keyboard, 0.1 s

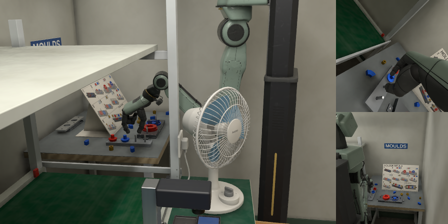R -168 492 1444, -5 98 17, -100 -5 -5, 16, tips 20 32 148, 20 81 150, 8 52 89, -13 48 79. Base. Camera 1371, -1 27 96, 100 3 0

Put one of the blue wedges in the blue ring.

> a1 f8 s14 q1 x1
